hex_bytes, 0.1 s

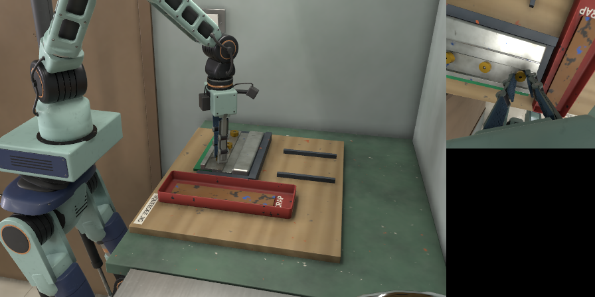R -7 566 1124, 0 100 1, 29 1 -96, 25. Base. Camera 644, 0 44 90, 100 0 0

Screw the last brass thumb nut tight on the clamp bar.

800800800800800800E3A800800800
